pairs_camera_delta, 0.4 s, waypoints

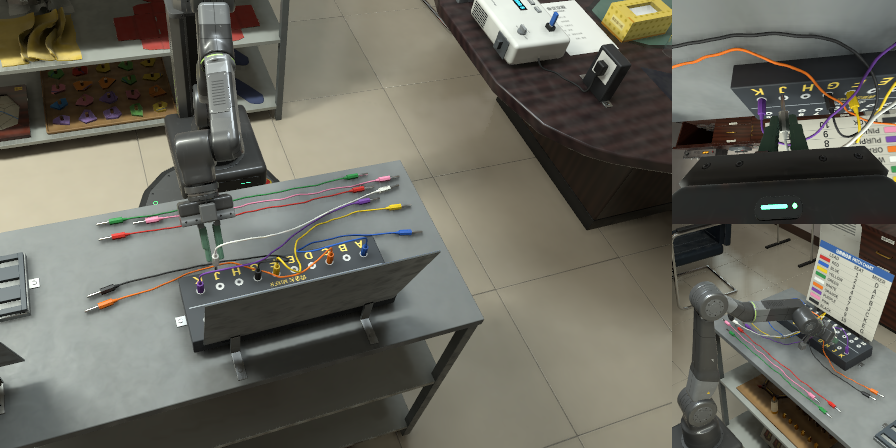R -258 64 1325, 15 97 19, 94 -20 29, 14. Base. Camera 1232, 12 -60 -79

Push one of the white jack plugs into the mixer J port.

position x=+10 y=+30 z=-11 rotation rx=-0.2 ry=+0.1 rz=+0.1 grip=-14 | base forward=+0 left=+0 turn_left=+0.0
